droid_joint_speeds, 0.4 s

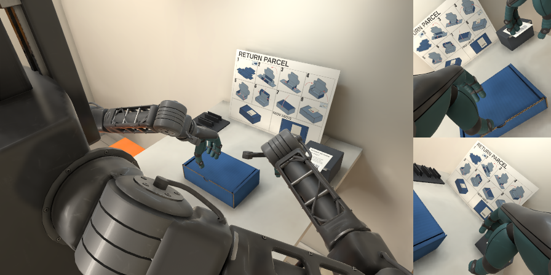R joints 44 53 -62 116 30 -51 42, 551 -145 955, 23 8 -97, 88 40 24, 54, tips 15 11 125, 21 82 126, 4 79 126, -12 79 122. L joints 44 30 -67 123 19 -97 71, 442 37 951, -1 0 -100, -100 2 1, 43, tips 15 -18 124, 21 -76 126, 4 -76 125, -13 -77 122. Torso joints 392. Base. Camera -43 -448 1525, 58 57 -58, 66 -74 -8

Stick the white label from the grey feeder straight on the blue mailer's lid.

[-0.56, 0.04, 0.20, 0.09, -1.38, 0.12, 1.00, 0.57, 0.000, 0.011, 0.000, 0.000, -0.017, 0.000, 0.000, -0.010, 0.000, 0.000, -0.009, 0.000, 0.00, 0.00, 0.00, 0.00, 0.00, 0.00, 0.00, 0.55, 0.000, 0.000, 0.000, 0.000, 0.000, 0.000, 0.000, 0.000, 0.000, 0.000, 0.000, 0.000, 0.000, 0.000, 0.000, 0.000]
